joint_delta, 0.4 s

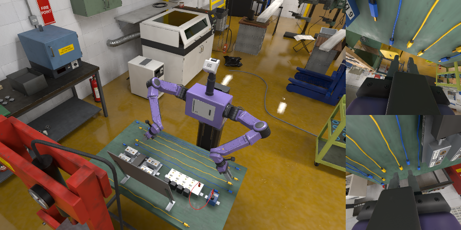R joints 130 28 32 105 -56 -91 -1, 504 -294 961, 7 -54 -84, 100 -3 10, 26. L joints 126 54 34 115 -68 -109 15, 440 399 933, -3 61 -79, -97 -21 -12, 26. Torso joints 766. Base. Camera 1423 556 2244, -64 -42 -64, -56 83 2

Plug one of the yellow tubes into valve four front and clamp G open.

R455506412501386468495500 L419379470461505451524500 B500500500
